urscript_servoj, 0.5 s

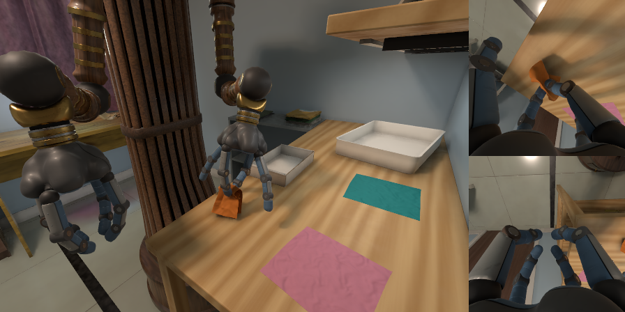R joints -20 -17 50 118 18 -97 -69, 411 -485 888, 18 0 -98, 68 72 12, 33, tips 0 -26 179, 26 0 179, 0 26 178, -26 0 179. L joints -55 7 19 95 15 -89 -52, 481 -178 866, 0 -37 -93, -1 93 -37, 0, tips 0 7 180, 116 0 177, 0 -12 180, -116 0 177. Torso joints 546. Base. Camera 825 -540 1178, -62 68 -40, 75 66 -4
servoj([-0.3539, -0.3005, 0.8651, 2.0660, 0.3056, -1.6944, -1.2081]) # right
rq_move(212) # right
set_thumb([0.000, -0.026, 0.179]) # right
set_index([0.026, 0.000, 0.179]) # right
set_middle([0.000, 0.026, 0.178]) # right
set_ring([-0.026, 0.000, 0.179]) # right
servoj([-0.9556, 0.1286, 0.3251, 1.6557, 0.2642, -1.5511, -0.9112]) # left
rq_move(255) # left
set_thumb([0.000, 0.007, 0.180]) # left
set_index([0.116, 0.000, 0.177]) # left
set_middle([0.000, -0.012, 0.180]) # left
set_ring([-0.116, 0.000, 0.177]) # left
set_torso([0.546])
set_base([0.000, 0.000, 0.0000])

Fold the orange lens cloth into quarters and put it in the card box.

servoj([-0.9157, 0.0492, 0.3531, 1.6628, 0.3692, -1.4601, -1.0007]) # left
rq_move(254) # left
set_thumb([0.000, -0.008, 0.171]) # left
set_index([0.115, 0.000, 0.177]) # left
set_middle([0.000, 0.010, 0.167]) # left
set_ring([-0.115, 0.000, 0.177]) # left
set_base([0.000, 0.000, -0.0002])
